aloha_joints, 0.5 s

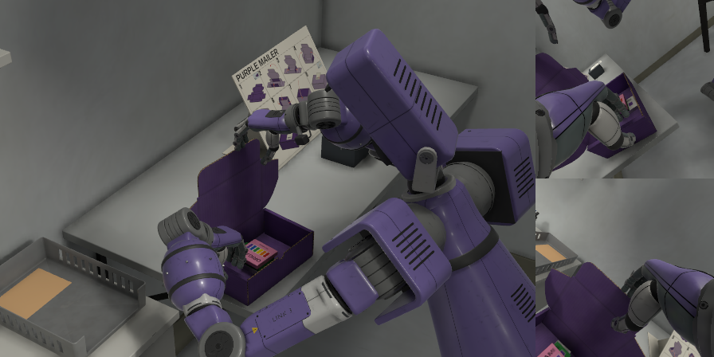R joints 100 25 -48 119 32 -98 48, 559 -25 302, 36 5 -93, 90 24 37, 49, tips 15 13 125, 21 79 126, 4 76 126, -12 77 122. L joints 71 42 -31 99 94 -85 -51, 482 137 103, 0 -14 -99, -2 99 -14, 30, tips 15 -24 124, 21 -70 125, 4 -70 125, -13 -70 121. Torso joints 374. Base. Camera -507 1188 1273, 54 -64 -54, -77 -64 0
[1.238, 0.739, -0.549, 1.732, 1.635, -1.483, -0.897, 0.32, 0.015, -0.024, 0.124, 0.021, -0.070, 0.125, 0.004, -0.070, 0.125, -0.013, -0.070, 0.121, 1.748, 0.429, -0.843, 2.084, 0.563, -1.708, 0.838, 0.52, 0.015, 0.013, 0.125, 0.021, 0.079, 0.126, 0.004, 0.076, 0.126, -0.012, 0.077, 0.122, 0.374, 0.000, 0.000, 0.000]

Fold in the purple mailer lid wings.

[1.203, 0.668, -0.603, 1.653, 1.561, -1.426, -0.980, 0.29, 0.015, -0.026, 0.124, 0.021, -0.068, 0.125, 0.004, -0.068, 0.125, -0.013, -0.070, 0.121, 1.744, 0.355, -0.923, 1.964, 0.326, -1.749, 0.994, 0.34, 0.015, 0.022, 0.125, 0.021, 0.068, 0.126, 0.004, 0.068, 0.126, -0.012, 0.069, 0.122, 0.374, 0.000, 0.000, 0.000]
